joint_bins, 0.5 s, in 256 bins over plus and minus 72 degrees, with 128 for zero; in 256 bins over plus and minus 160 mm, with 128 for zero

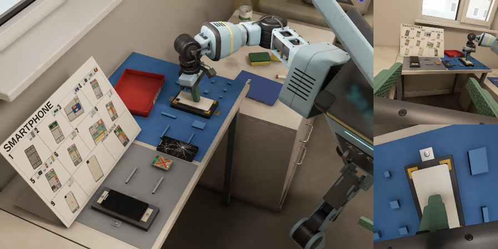R joints -38 57 75 108 -92 100 -128, 207 -616 41, -7 15 -99, 91 42 0, 0. L joints 54 29 -2 135 -81 68 -30, 411 108 252, 17 -98 -7, -98 -16 -9, 110. Torso joints 317. Base. Camera 986 257 1081, -45 -54 -71, -76 65 -1

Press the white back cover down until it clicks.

128 128 133 130 129 133 130 93 127 128 129 128 129 128 128 255 128 128 128 128
